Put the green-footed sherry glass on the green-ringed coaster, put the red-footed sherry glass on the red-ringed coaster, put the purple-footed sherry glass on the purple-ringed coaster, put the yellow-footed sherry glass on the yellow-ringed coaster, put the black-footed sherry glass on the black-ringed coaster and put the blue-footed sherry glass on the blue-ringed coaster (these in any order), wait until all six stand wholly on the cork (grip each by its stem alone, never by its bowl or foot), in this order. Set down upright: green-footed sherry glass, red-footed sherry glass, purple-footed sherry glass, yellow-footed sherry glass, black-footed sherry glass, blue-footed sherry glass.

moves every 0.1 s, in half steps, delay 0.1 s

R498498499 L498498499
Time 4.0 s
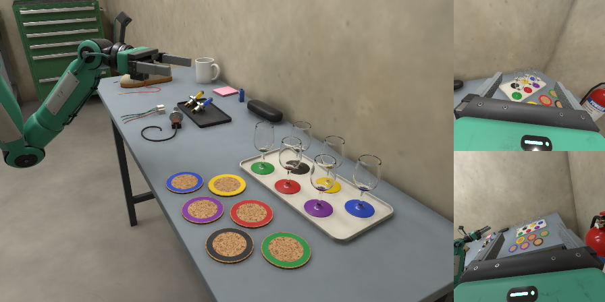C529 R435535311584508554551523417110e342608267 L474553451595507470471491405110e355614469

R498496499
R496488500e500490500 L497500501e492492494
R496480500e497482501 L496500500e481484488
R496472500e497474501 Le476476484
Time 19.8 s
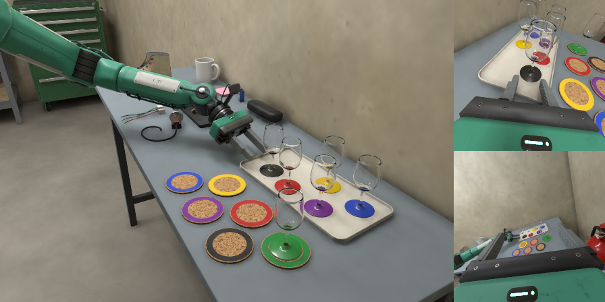C529 R435520311584508554551523417110e342593267 L520607443565544437430501428044e396567501

hold
hold
L507498488
L518498477
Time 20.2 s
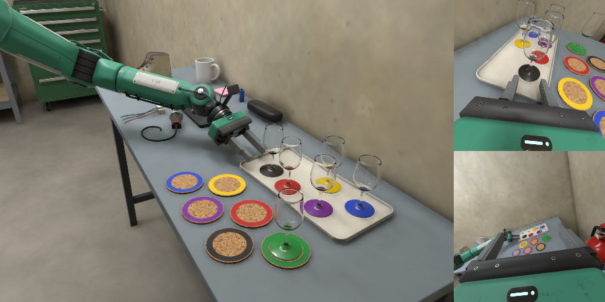C529 R435519311584508554551523417110e342593267 L520608442564544437430500429044e396567501

L531498467500502500500
L538500461
L534500464
L524498473
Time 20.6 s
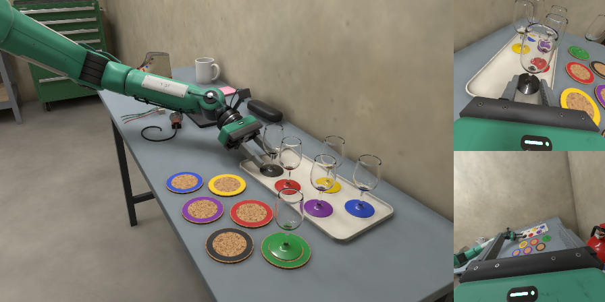C529 R436520311584508554551523417110e342593267 L528608434564544437429500429044e405569496

L511498483
L506496492
L502496496
hold
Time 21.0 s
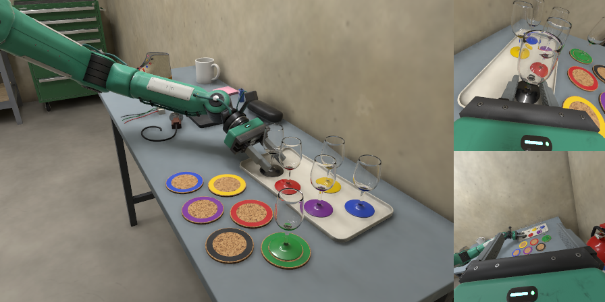C529 R435519311584508554551523417110e342593267 L530608432564544437429500429044e408569495

hold
L496498500500500500460
L496498500500500500460
L498496499500500500460
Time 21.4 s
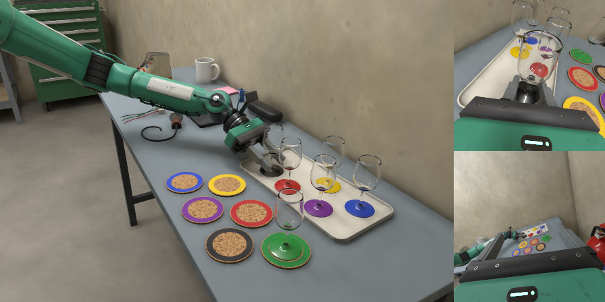C529 R435520311584508554551523417110e342593267 L530608432564544437429500429019e407569495

hold
hold
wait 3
L496488498
L493478497
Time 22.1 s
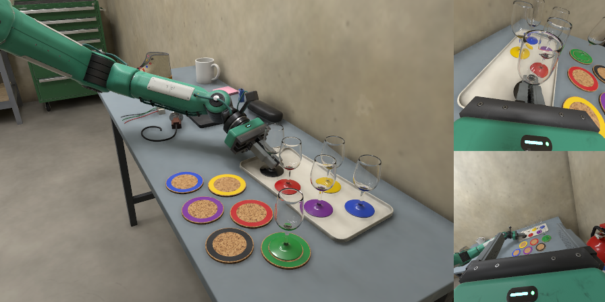C529 R435520311584508554551523417110e342593267 L530608432564544437429500429007e408569495

L486468492500502500500
L478460486500506500500
L464458472500510500500
L454462455500514500500
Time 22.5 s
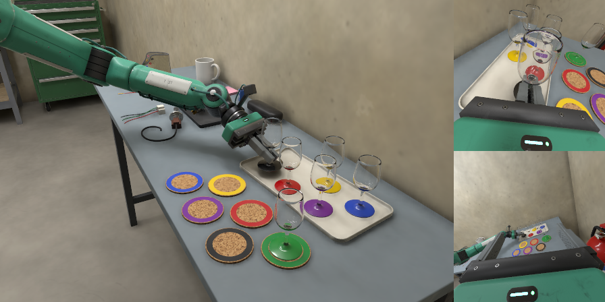C529 R435520311584508554551523417110e342593267 L527601430562544435428500431007e407563499

L448472437500518500500e498494506
L447480424500518500500
L449490414498518499500
L453498409500520500500
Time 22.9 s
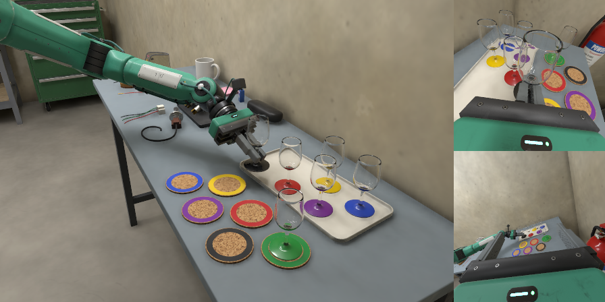C529 R435520311584508554551523417110e342593267 L518597418555544429421500439007e407561501

L459504405500520500500
L464508403500518500500
L467512402500516500500
L469512403500516500500
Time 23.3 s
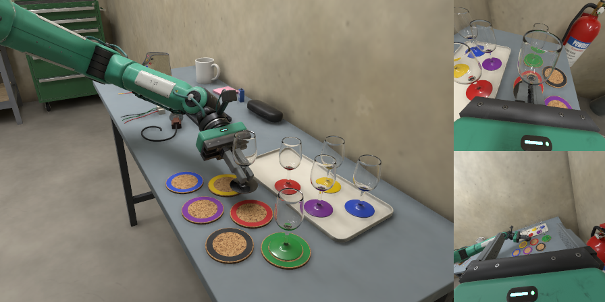C529 R436520311584508554551523417110e342593267 L509599395543544422413500452007e413566494

L471512408498516499500
L473512419498516499500
L477510436500512500500
L482506454500510500500
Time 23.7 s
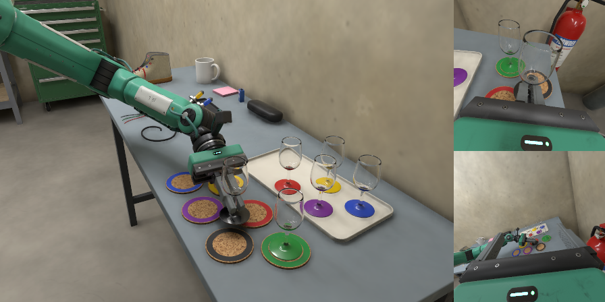C529 R435520311584508554551523417110e342593267 L504602376534544417407500462007e418573485

L489504474
L494500489
hold
L496496498
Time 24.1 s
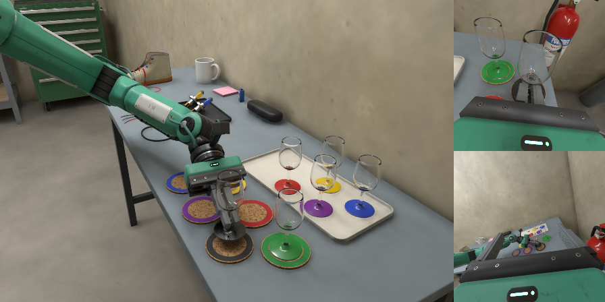C529 R435520311584508554551523417110e342593267 L503603371531544416406500465007e418574483

hold
hold
L496504494
L496512488
L497516486
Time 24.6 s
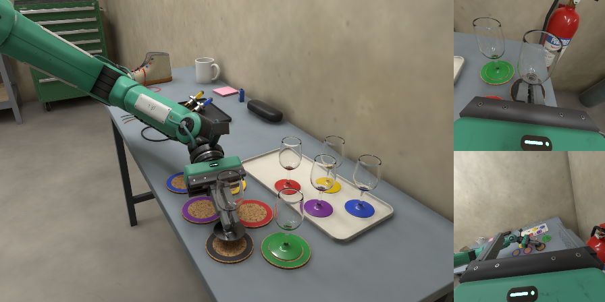C529 R435520311584508554551523417110e342593267 L502604371531544416406500465007e419575481

L497514486
L498512490
L498508495
L497506497
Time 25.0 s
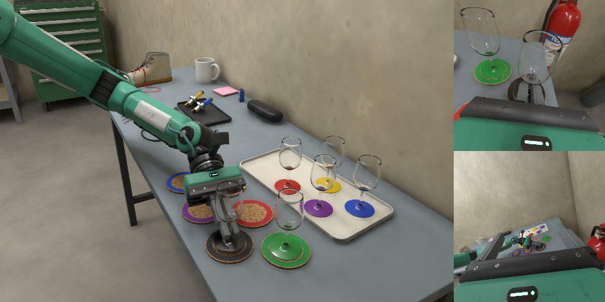C529 R435520311584508554551523417110e342593267 L503608368532544416406500465007e419577479

L497504497
hold
hold
L498500499500502500537
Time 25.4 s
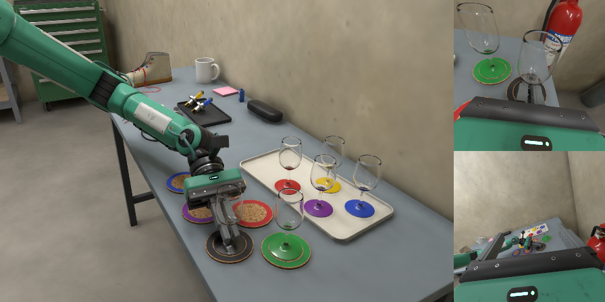C529 R435519311584508554551523417110e342593267 L503609368532544416406500465007e418578479

hold
L498498499500500500500
hold
L496496505
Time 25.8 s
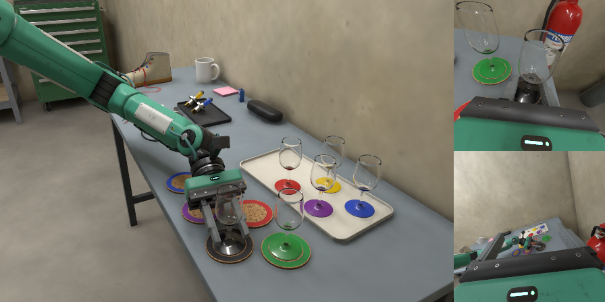C529 R436520311584508554551523417110e342593267 L503609368531544416406500465044e419578479

L495492513
L493486532500498500500
L490482554500496500500
L493480575500496500500e471472549
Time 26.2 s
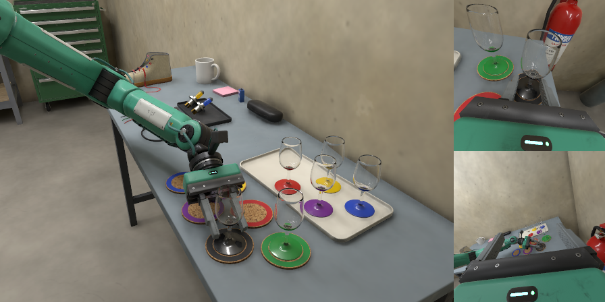C529 R436520311584508554551523417110e342593267 L502607373532544416407500464044e417576482

L497480590500494500500e466470551
L504484595500492500500
L509488594501492498500
L513492594501490498500
